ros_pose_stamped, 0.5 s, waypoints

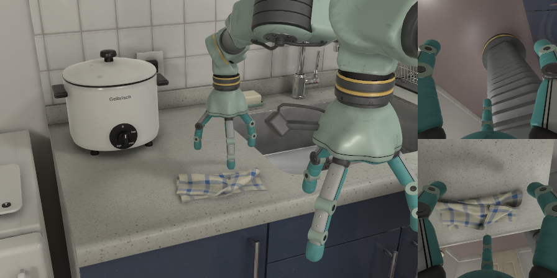R 379 -548 918, -1 3 -100, -69 72 3, 131, tips 0 -74 147, 62 36 147, -64 37 147. L 452 -22 1075, 0 0 -100, 0 -100 0, 142, tips 0 82 147, 71 -41 147, -71 -41 147. Camera 784 371 1398, -33 -85 -41, -93 37 0
right_pose: {position: {x: 0.3791, y: -0.5476, z: 0.9175}, orientation: {x: -0.371, y: 0.929, z: 0.014, w: 0.000}}
right_gripper: {position: 0.1305}
right_thumb: {thumb_x: 0.0000, thumb_y: -0.0741, thumb_z: 0.1471}
right_index: {index_x: 0.0625, index_y: 0.0363, index_z: 0.1469}
right_middle: {middle_x: -0.0636, middle_y: 0.0365, middle_z: 0.1471}
left_pose: {position: {x: 0.4520, y: -0.0221, z: 1.0752}, orientation: {x: -1.000, y: 0.000, z: 0.001, w: 0.001}}
left_gripper: {position: 0.1421}
left_thumb: {thumb_x: 0.0000, thumb_y: 0.0820, thumb_z: 0.1466}
left_index: {index_x: 0.0711, index_y: -0.0410, index_z: 0.1465}
left_middle: {middle_x: -0.0711, middle_y: -0.0410, middle_z: 0.1465}

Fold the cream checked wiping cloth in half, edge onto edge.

right_pose: {position: {x: 0.3698, y: -0.5376, z: 0.9070}, orientation: {x: -0.611, y: 0.791, z: 0.030, w: 0.006}}
right_gripper: {position: 0.1177}
right_thumb: {thumb_x: 0.0000, thumb_y: -0.0676, thumb_z: 0.1472}
right_index: {index_x: 0.0552, index_y: 0.0325, index_z: 0.1469}
right_middle: {middle_x: -0.0577, middle_y: 0.0337, middle_z: 0.1472}
left_pose: {position: {x: 0.4521, y: -0.0220, z: 1.0750}, orientation: {x: -1.000, y: 0.000, z: 0.000, w: 0.000}}
